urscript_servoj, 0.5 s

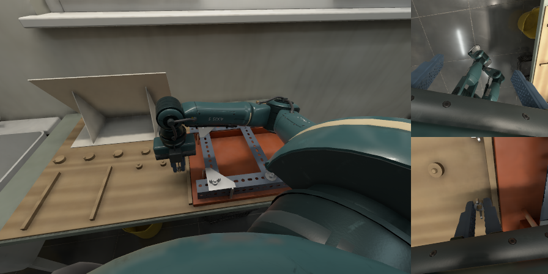R joints 60 47 -65 118 -107 100 94, 389 -180 59, 0 1 -100, -48 -88 -1, 15. L joints 170 85 -134 125 -64 115 -98, 279 366 289, 1 0 -100, 62 -78 1, 110. Torso joints 418. Base. Head -39 43. Camera 94 -52 481, 57 -46 -68, -63 -78 0
servoj([1.0461, 0.8211, -1.1431, 2.0659, -1.8602, 1.7472, 1.6388]) # right
rq_move(221) # right
servoj([2.9702, 1.4879, -2.3444, 2.1821, -1.1144, 2.0095, -1.7144]) # left
rq_move(0) # left
set_torso([0.418])
set_base([0.000, 0.000, 0.0000])
set_head([-0.6798, 0.7503])

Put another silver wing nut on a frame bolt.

servoj([1.0616, 1.1733, -1.0206, 2.2973, -1.6567, 1.7505, 1.1222]) # right
rq_move(255) # right
set_base([0.000, 0.000, -0.0003])
